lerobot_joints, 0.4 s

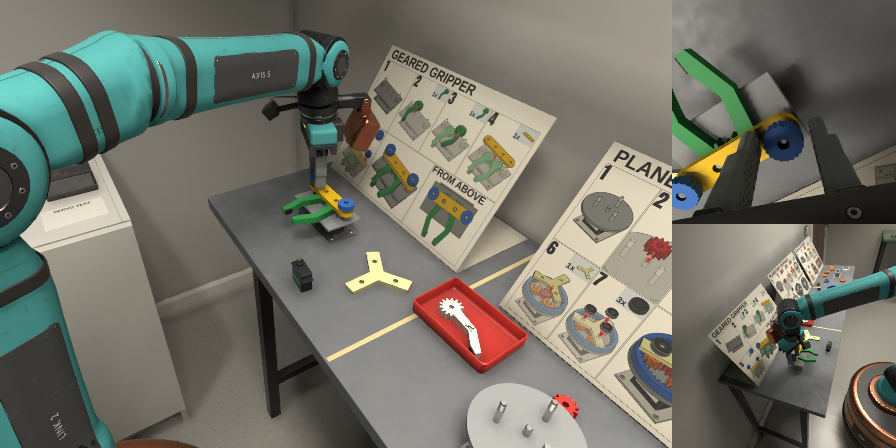R joints -18 0 101 0 79 46, 625 178 88, 0 0 -100, 47 88 0, 40. Camera 123 -422 568, 54 58 -61, 75 -66 3
{"j1.pos": -17.6, "j2.pos": -0.2, "j3.pos": 101.3, "j4.pos": -0.1, "j5.pos": 79.0, "j6.pos": 45.7, "grip.pos": 36}

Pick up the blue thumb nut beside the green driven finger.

{"j1.pos": -17.5, "j2.pos": -0.4, "j3.pos": 101.4, "j4.pos": 0.1, "j5.pos": 78.9, "j6.pos": -14.5, "grip.pos": 36}
